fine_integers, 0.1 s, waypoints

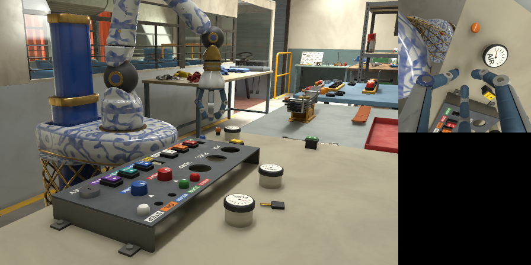R 325 138 93, 1 -1 -100, 100 -8 1, 31, tips 0 -24 147, 20 12 147, -20 12 147. Base. Camera 846 -897 322, -47 85 -24, 88 48 1
32495,13775,9261,22999,21207,-67,3084,0,-2356,14663,2018,1178,14686,-2020,1168,14667,0,0,0

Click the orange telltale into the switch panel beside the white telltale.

31884,17500,8943,23212,21089,33,3083,0,-2307,14678,2020,1176,14652,-1994,1152,14649,3,25,0
